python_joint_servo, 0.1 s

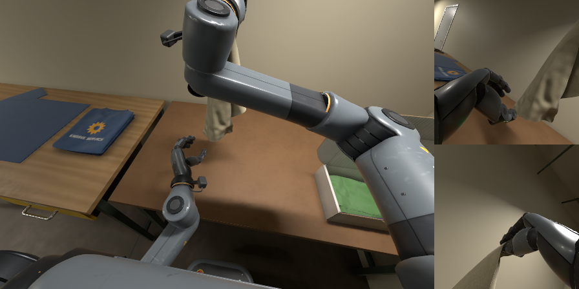R joints 81 27 -57 105 -9 -97 74, 611 55 544, 84 -10 -53, 53 -6 85, 0, tips 16 41 124, 24 52 125, 6 50 126, -13 48 121. L joints -29 13 -33 126 -83 -39 141, 469 135 210, 89 -35 -31, -45 -82 -35, 40, tips 17 -18 124, 26 -75 125, 6 -75 124, -15 -75 121. Torso joints 714. Base. Head 9 49. Camera 127 11 626, 65 10 -75, 15 -99 0
right.servo_j([1.409, 0.465, -0.996, 1.825, -0.163, -1.689, 1.285])
right.gripper.move(0.000)
right.move_thumb(0.016, 0.041, 0.124)
right.move_index(0.024, 0.052, 0.125)
right.move_middle(0.006, 0.050, 0.126)
right.move_ring(-0.013, 0.048, 0.121)
left.servo_j([-0.508, 0.222, -0.574, 2.206, -1.456, -0.685, 2.466])
left.gripper.move(0.040)
left.move_thumb(0.017, -0.018, 0.124)
left.move_index(0.026, -0.075, 0.125)
left.move_middle(0.006, -0.075, 0.124)
left.move_ring(-0.015, -0.075, 0.121)
torso.move(0.714)
base.move(0.000, 0.000, 0.000)
head.move(0.151, 0.852)

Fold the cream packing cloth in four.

right.servo_j([1.442, 0.428, -1.017, 1.768, -0.176, -1.766, 1.273])
right.move_thumb(0.019, 0.061, 0.117)
right.move_index(0.023, 0.041, 0.121)
right.move_middle(0.006, 0.042, 0.122)
left.move_ring(-0.016, -0.075, 0.121)
